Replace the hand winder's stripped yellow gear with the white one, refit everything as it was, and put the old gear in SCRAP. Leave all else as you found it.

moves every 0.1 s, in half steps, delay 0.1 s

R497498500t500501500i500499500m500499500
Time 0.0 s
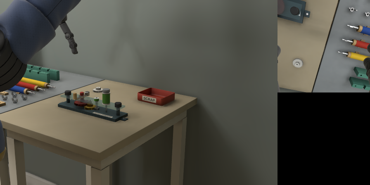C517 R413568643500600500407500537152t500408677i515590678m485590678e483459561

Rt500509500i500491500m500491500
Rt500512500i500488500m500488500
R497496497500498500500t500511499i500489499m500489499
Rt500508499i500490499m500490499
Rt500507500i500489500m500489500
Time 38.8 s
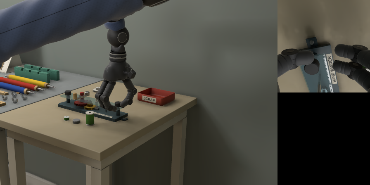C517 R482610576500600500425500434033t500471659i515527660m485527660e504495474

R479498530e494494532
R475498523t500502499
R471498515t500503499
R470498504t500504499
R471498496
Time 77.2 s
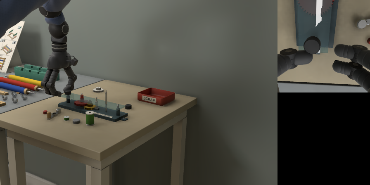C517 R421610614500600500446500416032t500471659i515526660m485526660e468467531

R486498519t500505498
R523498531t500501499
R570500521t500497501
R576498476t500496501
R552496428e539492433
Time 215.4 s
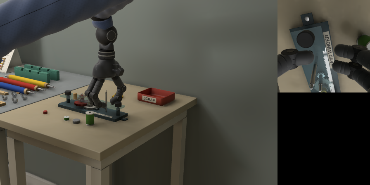C517 R472610581501600500425500433031t500472658i515526660m485526660e501490482

R525500508
R530500502
R529498491t500498501
R527498481
R518498476
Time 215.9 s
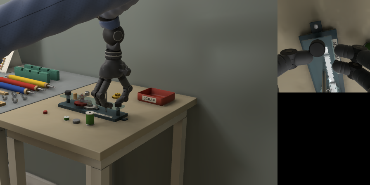C517 R479610582500600500426500433033t500470659i515526660m485526660e502491480

R509498474
R501498472t500503499e504502474
R494498471t500504499
R487498473t500506498
R484498476
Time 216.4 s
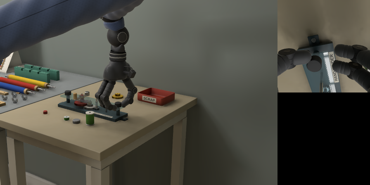C517 R481610575500600500425500434035t500468660i515526660m485526660e502491473

R502498483t500507498
R518496497t500506498
R518496540t500502499
R498498578t500498500e490494576
R451498569t500497501e486490578
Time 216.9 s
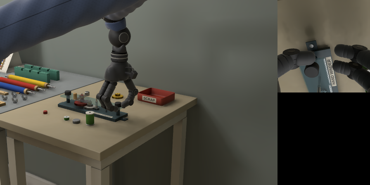C517 R483610578500600500425500433028t500475658i515526660m485526660e502491479

R416498533e489492549
R435496505
hold
R497498497
hold
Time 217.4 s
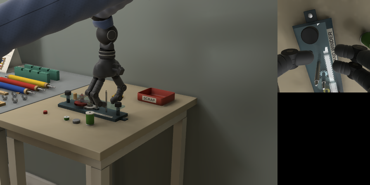C517 R472610584501600500425500434031t500472659i515526660m485526660e500489486

R496498502
hold
R494494500
hold
hold
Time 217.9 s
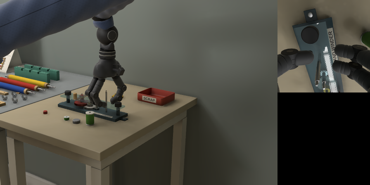C517 R471610585500600500425500433031t500472659i515526660m485526660e500489486

R497498500
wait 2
R499496483
R501496469
R509498481
R518498500
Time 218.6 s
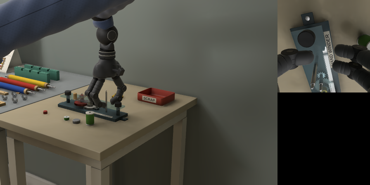C517 R472610581500600500425500433031t500472659i515526660m485526660e501490482

R525498508
R527498505
R528498492
R526498485t500499500
R521498494
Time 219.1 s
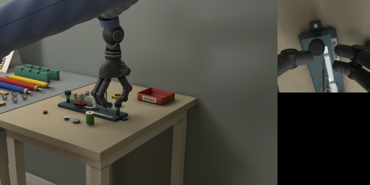C517 R478610582500600500426500433033t500470659i515526660m485526660e502490480

R515498505t500502499i500496500m500496500
R506498508500498500500t500504499i500499500m500498500
R500498506500488500500t500506498i500497499m500496499e497496503
R499496502501460498500t500503500i500498500m500499500
R497496500501430498500i500498500m500498500
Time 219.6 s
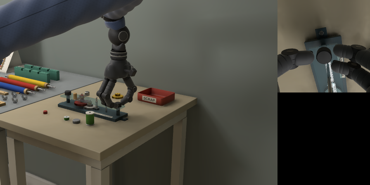C517 R481610582500600500431500428026t500475657i515524660m485523660e501490481

R497496500500412500500t500503499i500496499m500496499e493486505
R497496500500404500500t500500501i500499500m500499500
R496496499501402498500t500501501m500501501
R496498499501402498500i500501501m500502501e492484503
R496496499500406500500
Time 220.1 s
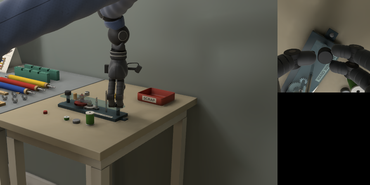C517 R481610582500600500508500400023t500476659i515521659m485521660e499485482

R496496502500412500500t500503500i500498501m500497500e506510500
R497498500500444500500t500502500i500499500m500499500e514528496
Rt500504498i500497499m500497499
R498496499500502500500t500506497i500495498m500495498
R496496499500510500500t500507496i500494497m500494497
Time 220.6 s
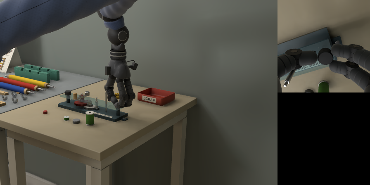C517 R481610582500600500556500417018t500479658i515520660m485520660e500487482

R496496499500538500500t500504498i500497498m500496498
R497496500500574500500t500505498i500496498m500496498
R497496500500594500500t500506498i500495498m500495498e510522498
R496496499498600499500t500506497i500494498
R496496499498600499500i500495498
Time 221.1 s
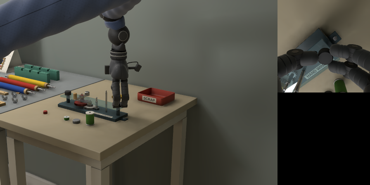C517 R482610582500600500504500400015t500480658i515518659m485518659e501490481

R496496499500598500500e510522498
R496496499501598498500t500505497i500496498
R496496499501600498500t500505498i500497498m500497499e508518497
R494496500500600500500t500504498
R494496500500600500500m500498499
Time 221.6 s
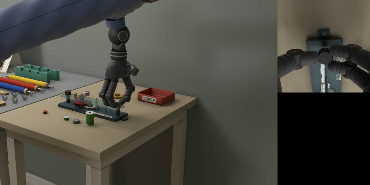C517 R482610582500600500423500436015t500480658i515518660m485518659e504495480

R494498500500600500500t500504498i500498499e507518498
R494498500500572500500t500502499i500499500m500499500
Rt500501500i500501500m500501500e496492505
R494496500498480499500t500499500i500502500m500502500
R493496502498436499500t500497500i500504500m500503500e492484509
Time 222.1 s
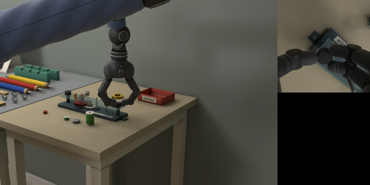C517 R482610582500600500401500488017t500479658i515518659m485518659e503495480

R495498503500410500500m500503500
R496498502500402500500e494486500
R498498499500402500500
R497496500500402500500m500501500e494484500
R496496502503402500500
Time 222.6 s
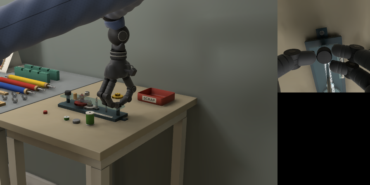C517 R481610582500600499443499418023t500476658i515522660m485521659e501490481

R496496499501402498500e492482501
R496498499500402500500
R497496500500402500500
R497498500500402500500m500501501e493486502
R497496500500416500500t500505501i500496501m500496501
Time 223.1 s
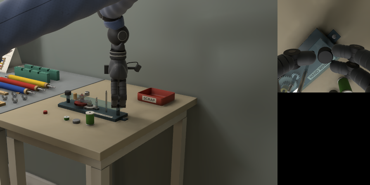C517 R481610582500600500530500405023t500476658i515522660m485521659e499485482

R496496499500456500500t500502500i500499500m500499500
R497496500500492500500m500499500
R497498500500506500500t500500499i500499499m500499499
R497498500500518500500t500503499i500497499m500497499
R497496500501552498500t500504499i500496499m500496499
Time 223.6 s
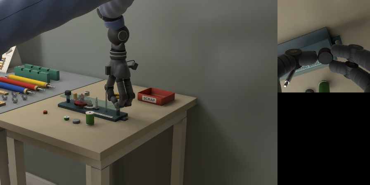C517 R481610582500600500553500415019t500478658i515520660m485520660e499485482

R497496500501584498500t500503499i500497499e510518495
R498498499500598500500t500503499i500496499m500497499
R497498500500598500500t500504498i500496498m500496498e510520498
R497496500500598500500i500495498
R496496499500598500500t500505497
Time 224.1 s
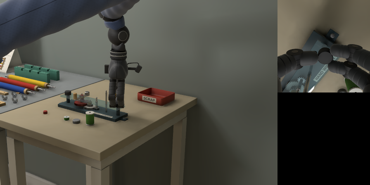C517 R482610582500600500478500403016t500480658i515519660m485518659e501489481

R496498499500598500500t500506497i500493497m500495498e508520499
R496498499500596500500i500494497
R496496499498596499500i500494498m500496499
R496496499500598500500t500505498i500495498m500497499e508520499
R494496500500592500500i500496498m500498499
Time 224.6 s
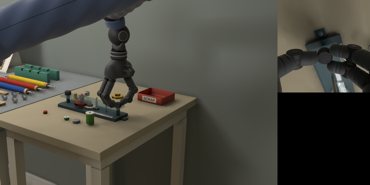C517 R482610582500600500410500457015t500480658i515518660m485517659e503494480

R494498500500560500500t500504498
Rt500504498i500497498
Ri500498499m500499499
hold
Rt500503499i500499500m500499500
R495496503500496500500t500501500m500499500
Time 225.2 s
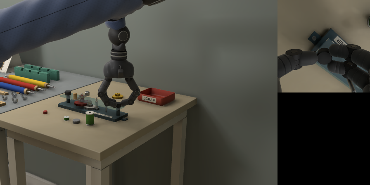C517 R482610582500600500400500492016t500479658i515517660m485517659e504495480

R495496503500488500500t500499500i500501500m500501500
R495498503500456500500t500498500i500502500m500502500e497494503
R495498503500424500500t500497500i500504500m500503500
R496496502501406498500i500503500
R497496500501402498500e493486502
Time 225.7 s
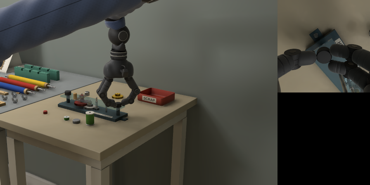C517 R481610582500600500411500454021t500476659i515520660m485520660e503493481

R498498499500402500500t500501500
R497498500500402500500e492484503
R497496500500402500500i500501500m500501500
R496496502500402500500
R496496502500402500500m500501500e493486505
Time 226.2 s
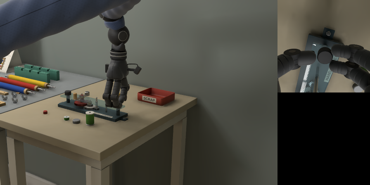C517 R481610582500600500483500401022t500476658i515521660m485521660e500488482

R496498499501402498500m500501500
R496496499501404498500t500501500i500499500m500499500e492484501
R497498497500432500500m500499500
Rt500504499i500497499m500497499
R497498500500500500500t500507497i500495498m500495498
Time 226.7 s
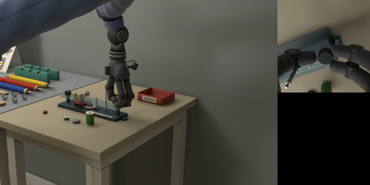C517 R481610582500600500556500417021t500477658i515521660m485521660e498484482

R497496500500508500500t500501500i500499500m500499500
R497496500500532500500t500502499i500498499m500498499
R497496500500568500500t500505498i500496498m500496498e510516498
R497498500500590500500t500506496i500494497m500494497
R496498499500598500500t500506497i500494497m500493497e510520498
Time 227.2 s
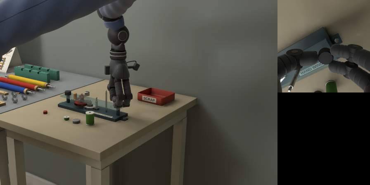C517 R482610582500600500525500403015t500481657i515518659m485520659e500487482

R494496498500600500500t500506498i500495498m500492497
R493496499500600500500
R490496499498600499500i500499499m500491497e510520501
R492496501498598499500t500505498e506516502
R490498502500598500500t500504498i500500499m500493497
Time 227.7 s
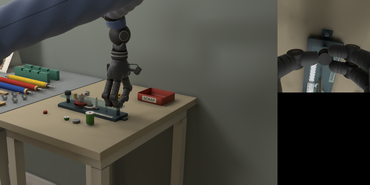C517 R482609582500600500439500421014t500481657i515515659m485519660e502491480

R490498502500600500500t500504499i500502501m500494498e510524498
R490498505500600500500t500503499i500502501m500495498e509518502
R490498505498580499500t500502500i500501501m500497499
R492498506500540500500t500501499i500499499m500501500
R493498508500492500500t500499499i500501500m500502500
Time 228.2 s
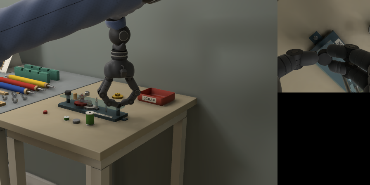C517 R482610581500600500401500488014t500479658i515513658m485519660e504495479

R493498508501444498500t500498499i500504500m500503500
R492496509501416498500i500504500m500503500e493488508
R493496508500404500500t500499500m500501500e491482508
R495496506500400500500e491484508
R496498505500400500500e493486505
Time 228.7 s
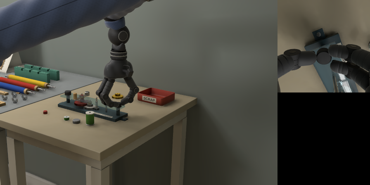C517 R481610582500600500426500433021t500476657i515518658m485522660e502491481

R497498503501400498500i500499500
R499498502501400498500t500501500i500497499
R497498500500400500500e492484503
R496496502500400500500i500496499
R496496502500402500500i500495498
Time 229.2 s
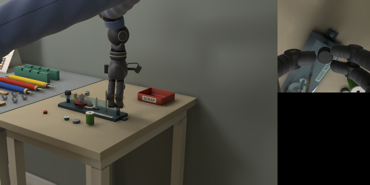C517 R481610582500600500508500400021t500477657i515519659m485522660e499487482

R497496500500410500500t500504501i500500501m500496500e493486502
R497496500500446500500i500501501m500495500
R496496502501486498500t500499501i500501501m500499500
R497498500500504500500t500501499i500497499m500499499
R498498499500514500500t500503497i500495498m500497497
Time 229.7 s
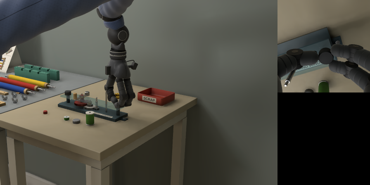C517 R481610582500600500555500417019t500479659i515521660m485520661e498484482

R497498500500546500500t500504498m500497498
R497498500500580500500t500502499i500498499m500498499e510518498
R497496500500596500500t500502499i500498499m500497499
R496496499500598500500t500502499i500497499
R494498498500598500500t500503498m500495498e510522498
